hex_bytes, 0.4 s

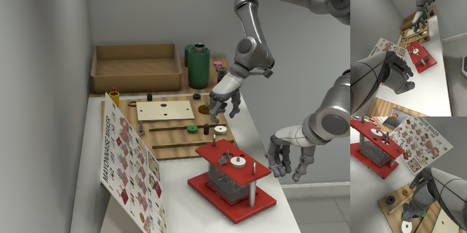R 158 817 1441, -2 100 -1, -80 -2 -60, 30, tips 14 18 122, 16 83 123, 7 47 80, -11 43 71. L 259 677 956, 0 100 -1, 60 0 -80, 14, tips 16 -35 134, 25 -66 135, 6 -66 135, -11 -66 131. Base. Camera 925, 0 49 87, 100 0 0

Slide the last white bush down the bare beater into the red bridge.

52E604A1E7F77FC7D2B518008008008008008008008008008008008008007FB800800800800DCE800800800800800800800800800800800800800800800
